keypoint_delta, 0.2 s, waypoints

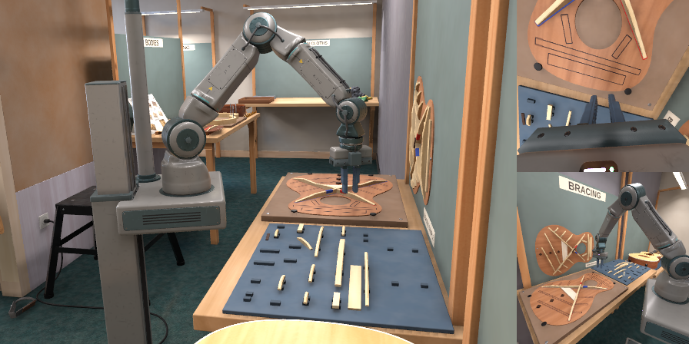R 254 380 1318, 0 100 1, 99 0 16, 20. Base. Camera 482, -1 24 97, 100 3 0

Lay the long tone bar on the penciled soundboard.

R495500447501500502501500497
